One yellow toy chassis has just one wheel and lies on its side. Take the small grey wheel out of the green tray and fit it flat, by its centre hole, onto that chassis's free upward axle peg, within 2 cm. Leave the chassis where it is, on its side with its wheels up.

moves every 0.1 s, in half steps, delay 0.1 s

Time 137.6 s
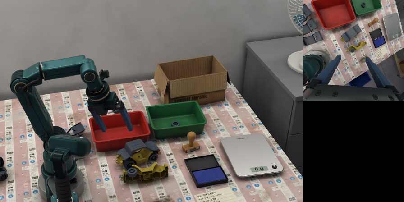C534 R470737566528595517594477473080

hold
R505502510
R512506523
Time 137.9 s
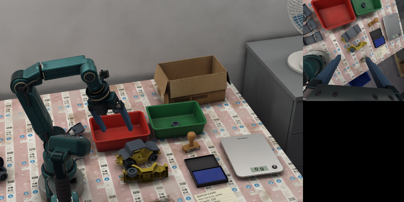C534 R470737566528595517594477473080

R527514543
R541520562502502500500
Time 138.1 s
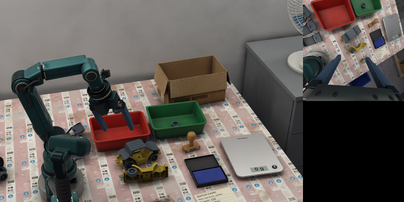C534 R472738569528595517594477473080

R551526583504504500500
R558530598508504499500
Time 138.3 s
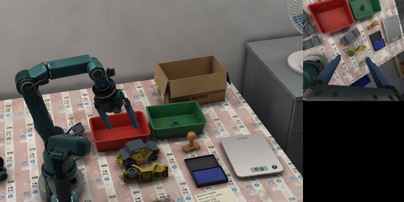C534 R476740574528595517593478473080

R563534608510506501500
R566538612512508501496
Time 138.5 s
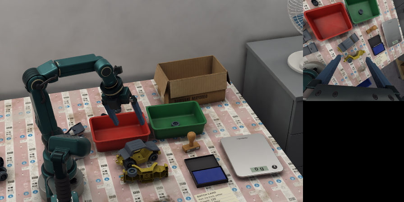C534 R481742583528594518593478471080

R568540614516512500500
R568540614518514500494
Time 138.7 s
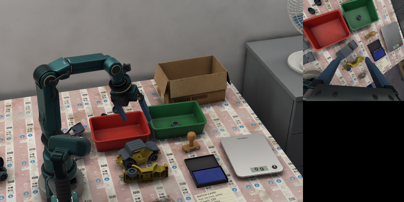C534 R488747595528594521592480467076

R568542612520516502500
R568544612522516502493
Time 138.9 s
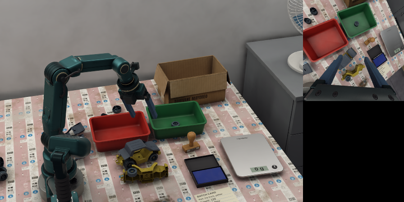C534 R492749603528593524591482463070

R568548610526518501500
R568550610528520501493
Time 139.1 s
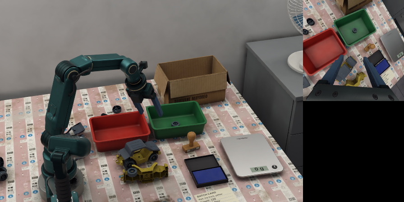C534 R499755615528591529589487456063

R567554606528520501500
R567560604528520501500
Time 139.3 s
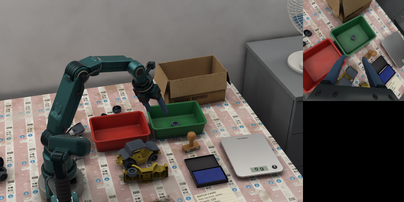C534 R504758622529589534587490451056

R562564596524518502500
R555568585520516502500
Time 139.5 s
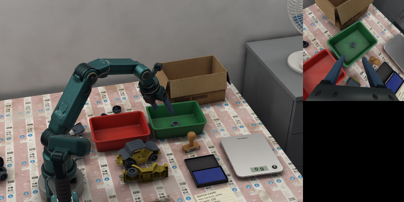C534 R509763631531587539584495445056

R545562566514512501500
R533556547
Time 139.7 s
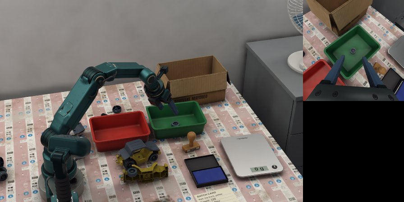C534 R514769638532585542581498441056

R523538528
R511520513
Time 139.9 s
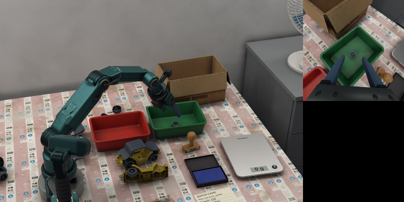C534 R516774642532584543580500440056

hold
R502502502
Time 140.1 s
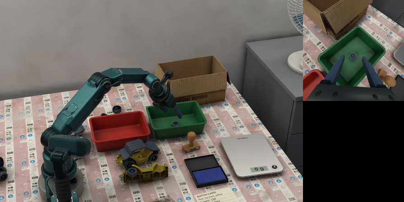C534 R517776643533584543580500440056

hold
hold
